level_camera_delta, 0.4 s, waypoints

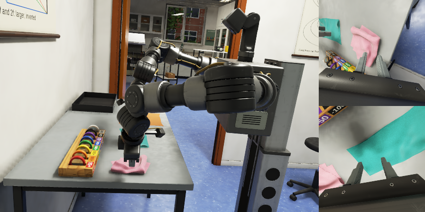R -76 414 1095, 0 100 1, 15 -1 99, 50. L -58 394 795, -2 84 55, 5 55 -84, 27. Base. Camera 464, 2 25 97, 100 -9 0

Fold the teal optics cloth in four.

R500504474500478501496 L500500500
